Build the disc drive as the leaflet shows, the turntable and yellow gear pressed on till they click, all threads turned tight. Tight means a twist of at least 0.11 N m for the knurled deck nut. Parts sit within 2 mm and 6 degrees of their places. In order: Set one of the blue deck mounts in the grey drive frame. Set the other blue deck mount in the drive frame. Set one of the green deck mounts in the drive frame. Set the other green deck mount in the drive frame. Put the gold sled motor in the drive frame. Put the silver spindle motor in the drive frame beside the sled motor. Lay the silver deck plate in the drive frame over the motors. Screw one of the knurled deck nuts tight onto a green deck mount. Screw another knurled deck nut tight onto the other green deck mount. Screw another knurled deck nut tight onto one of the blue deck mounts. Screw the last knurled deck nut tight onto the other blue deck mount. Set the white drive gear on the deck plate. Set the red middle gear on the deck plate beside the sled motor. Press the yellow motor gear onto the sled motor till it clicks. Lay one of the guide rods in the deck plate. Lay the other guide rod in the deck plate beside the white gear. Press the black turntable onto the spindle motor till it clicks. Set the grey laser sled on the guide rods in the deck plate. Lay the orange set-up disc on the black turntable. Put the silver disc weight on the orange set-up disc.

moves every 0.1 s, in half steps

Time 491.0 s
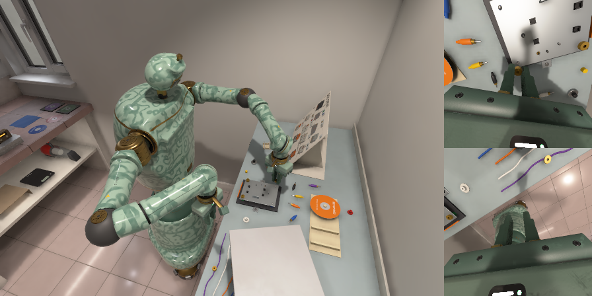C539 R484686371500600500441500419021e422632332 L554702429500600500433500574014e525629493

L498512501
L499516503
L501516502
L501516502
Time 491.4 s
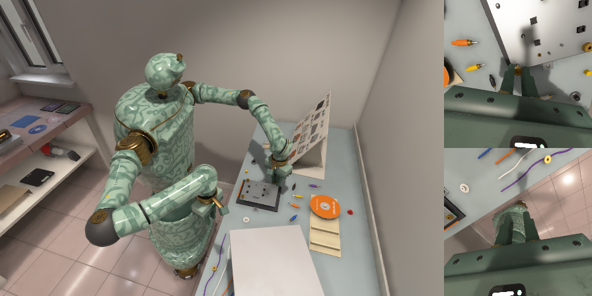C539 R484686371500600500441500419021e422632332 L554706429500600500433499575014e525631493

L500516500
L498512501
L498508501
L500506500
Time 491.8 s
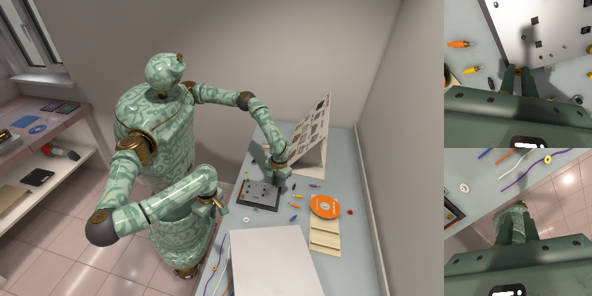C539 R484686371500600500441500419021e422632332 L553708429500600500433500574014e525633492

L500506500
L498504501
L498506501
hold
